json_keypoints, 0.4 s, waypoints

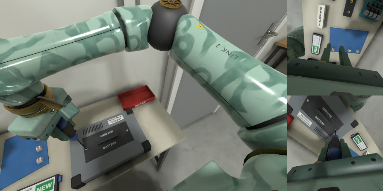R 399 90 198, 3 -1 -100, -86 51 -3, 29. L 443 360 169, 1 -1 -100, 100 0 1, 24. Base. Camera 165 -36 505, 61 -31 -73, -45 -89 0
{"right": {"points": [395.6, 90.7, 317.7, 420.1, 77.4, 198.4, 377.7, 102.4, 197.1]}, "left": {"points": [442.5, 360.6, 289.4, 465.6, 359.5, 169.6, 421.2, 359.5, 169.3]}, "base": [0.0, 0.0, 0.000]}

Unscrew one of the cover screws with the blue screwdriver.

{"right": {"points": [395.9, 88.2, 314.3, 407.0, 93.2, 194.5, 388.1, 85.4, 194.1]}, "left": {"points": [442.7, 360.6, 289.4, 465.7, 359.5, 169.5, 421.3, 359.5, 169.2]}}
